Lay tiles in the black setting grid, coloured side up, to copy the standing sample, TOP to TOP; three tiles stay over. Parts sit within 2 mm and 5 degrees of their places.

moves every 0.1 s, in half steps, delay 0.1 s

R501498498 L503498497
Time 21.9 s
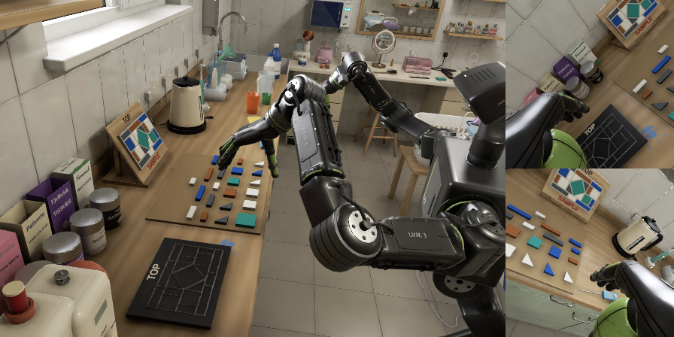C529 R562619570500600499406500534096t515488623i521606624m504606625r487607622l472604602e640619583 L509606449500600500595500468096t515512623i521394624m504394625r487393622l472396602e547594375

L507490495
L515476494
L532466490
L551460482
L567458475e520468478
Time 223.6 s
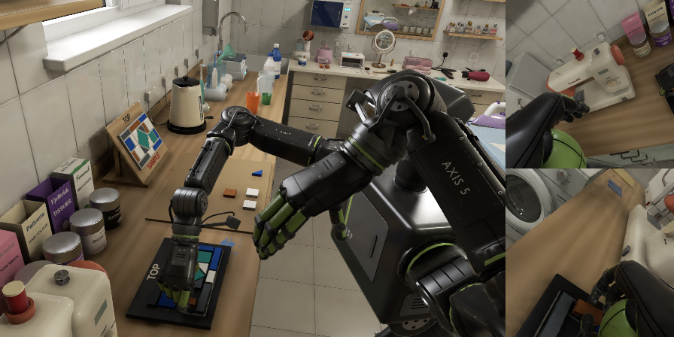C529 R478672407502600502488502401006t517532607i518560609m506545563r490543556l478542551e499602500 L526584361500600500598499521096t515512623i521394624m504394625r487393622l472396602e577570303

hold
hold
hold
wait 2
R503498505
hold
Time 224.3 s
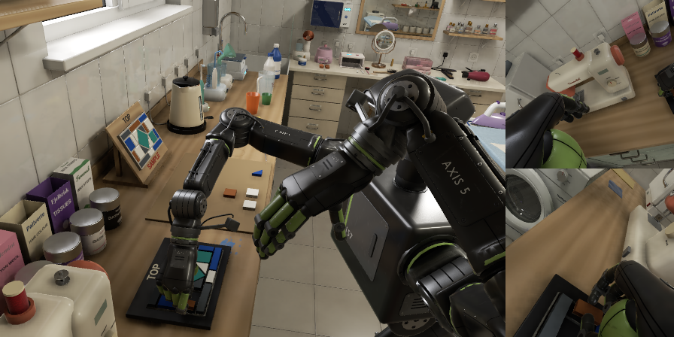C529 R477672406502600502489502401006t517532607i518560609m506545563r490543556l478542551e499603499 L526584361500600500598499521096t515512623i521394624m504394625r487393622l472396602e577570303

Rt501508496i502490493
hold
hold
R500504500498504490500
R498510499495508481500
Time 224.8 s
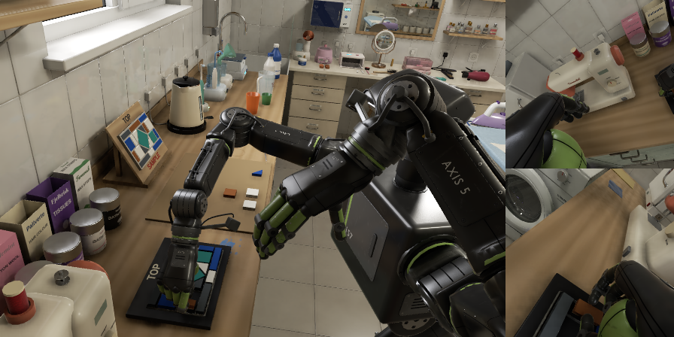C529 R478672407502600502488502401006t518531608i518559607m506545563r490543556l478542551e499603500 L526584361500600500598499521096t515512623i521394624m504394625r487393622l472396602e577570303

R499514502t500510495i501491497
R500512503498502496500
R502506501
R503500500500500500500
hold
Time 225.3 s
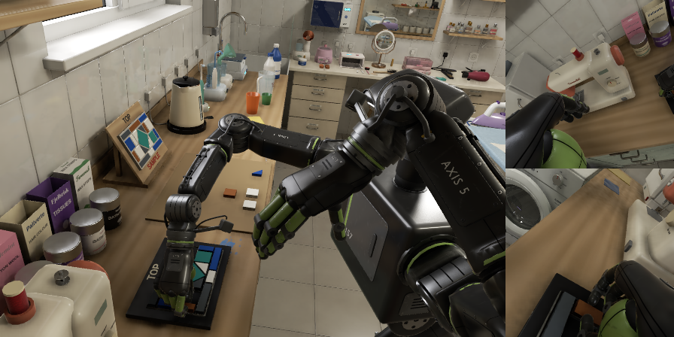C529 R477675407511599499485501401006t517531608i518559608m506545563r490543556l478542551e499608500 L526584361500600500598499521096t515512623i521394624m504394625r487393622l472396602e577570303

hold
Rt501508496i502493496
Rt500503499i500498499
Rt500499500i500501500
Rt500496501i499503500
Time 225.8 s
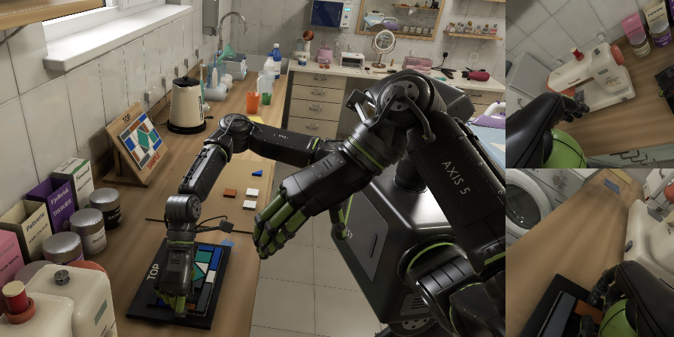C529 R478675407511599499485501401006t517531608i519559608m506545563r490543556l478542551e499608500 L526584361500600500598499521096t515512623i521394624m504394625r487393622l472396602e577570303

Rt500496500i500504500
Rt500499500i499505500m500499503r500499502l500499501
Rt501501499i500503500m500499506r500498506l501497503
Rm500498507r500498506l500499503
Rt500501499m500499507r500499503l501499505
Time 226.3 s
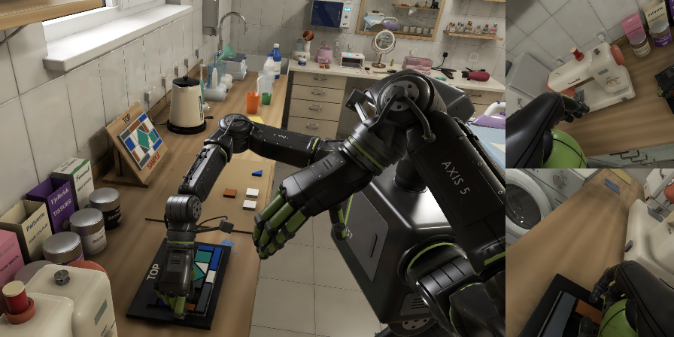C529 R478676407511599499485501401011t517529608i517564608m506544566r490541558l478541552e499608500 L526584361500600500598499521096t515512623i521394624m504394625r487393622l472396602e577570303

Rm500500505r500500504l500499504
Rr500500504l501499504
hold
Rm500500501r500500502
R502496501t500494499i499505499l500500501
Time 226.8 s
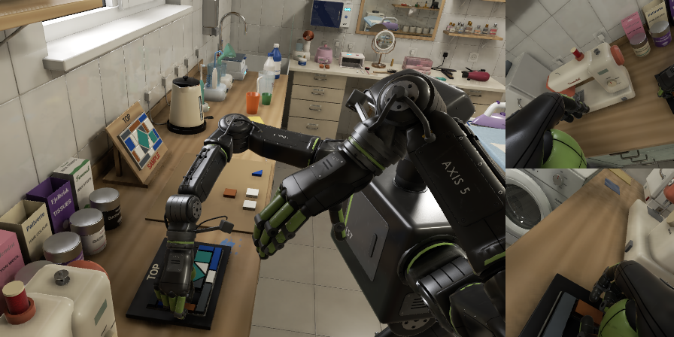C529 R478676407511599499485501401010t517530607i518565608m506544574r490540565l479539559e499608500 L526584361500600500598499521096t515512623i521394624m504394625r487393622l472396602e577570303

R502488501t498488500i498512499
R504478508
R512472530t499494500i499506500
R520470558e524478553
R529476585500498503500
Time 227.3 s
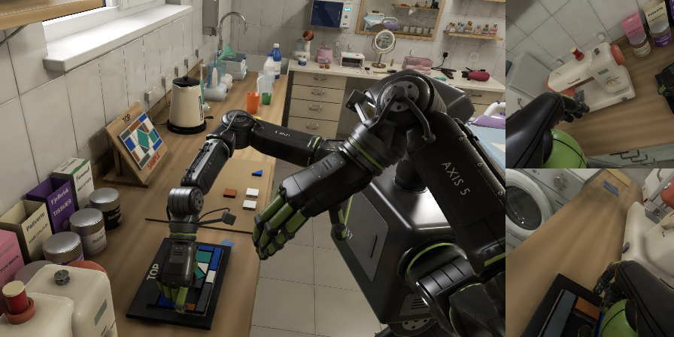C529 R479671411511599499485501401027t516518607i516576608m506543574r490540566l479539560e500606503 L526584361501600501598499521096t515512623i521394624m504394625r487393622l472396602e577570303

R536484604
R539490614500498503500
R541492618
R539494620503500503500e589510596
R539496620503500503500e600512589
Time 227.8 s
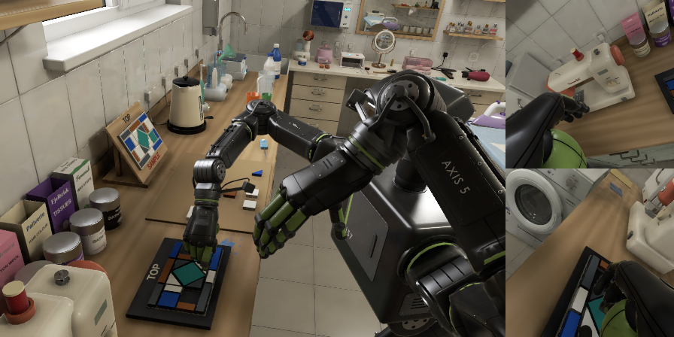C529 R489668441508600499486500401027t516518606i516576608m506543574r490540566l479539560e516606529 L526584361500600500598499521096t515512623i521394624m504394625r487393622l472396602e577570303

R539498620502498504500
R539500620
R539500620502498501500
R539502620503498503500
R539506620503498503500e617532528
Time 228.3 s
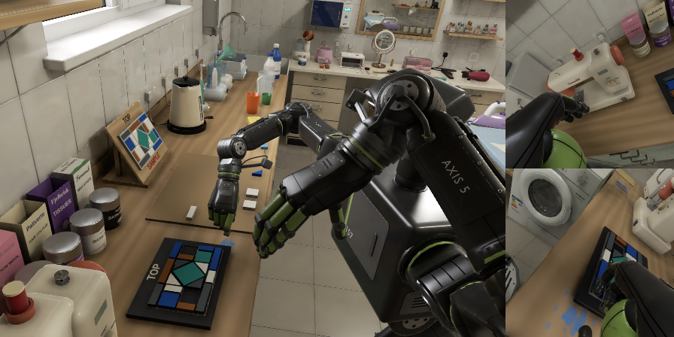C529 R500668474505600500486500401027t516518606i516576608m506543574r490540566l479539560e547612549 L526584362500600500598499521096t515512623i521394624m504394625r487393622l472396602e577570303

R538508618e610536517
R536508614502498501500
R534512607503498503500
R529514591
R522516575
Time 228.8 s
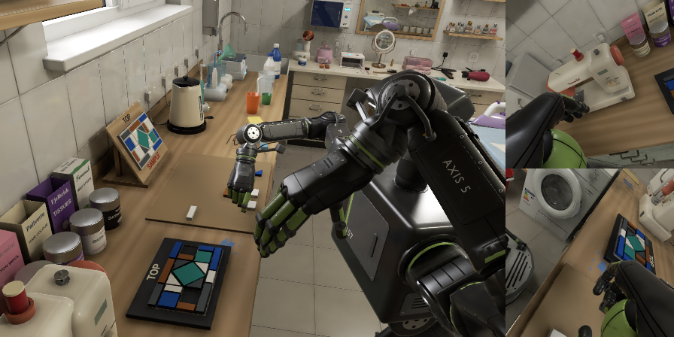C529 R511670504502600500488500401027t516518606i516576608m506543574r490540566l479539560e577620553 L527584362500600500598500521096t515512623i521394624m504394625r487393622l472396602e577570303

R514518553502500501500e532512495
R509516530
R504510514
hold
hold
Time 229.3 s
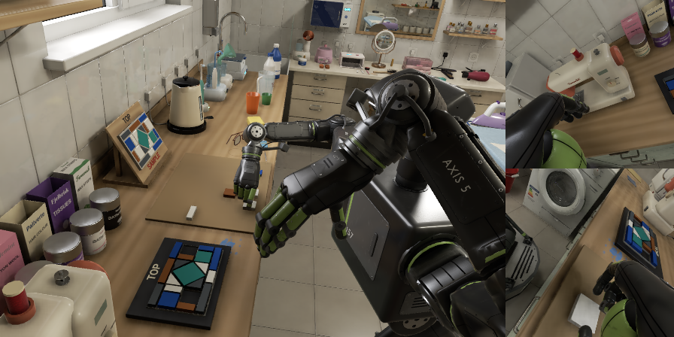C529 R514674515502600500488501401027t516518606i516576608m506543574r490540566l479539560e585623552 L527584362500600500598500521096t515512623i521394624m504394625r487393622l472396602e577570303

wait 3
R498498496
hold
R498498496
hold
hold
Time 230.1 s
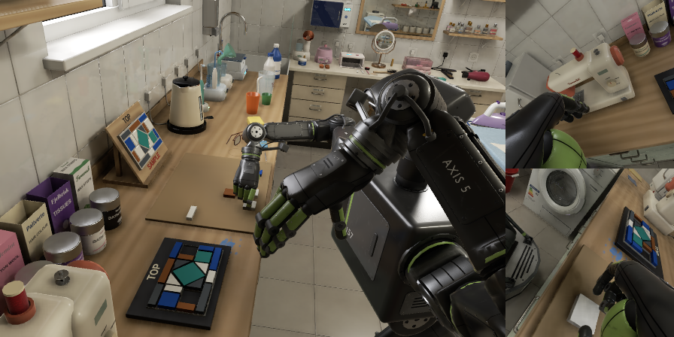C529 R514674514502600501488501401027t516518606i516576608m506543574r490540566l479539560e585622552 L527584362500600500598500521096t515512623i521394624m504394625r487393622l472396602e577570303

R500510497
R500520497
R498514499
hold
hold
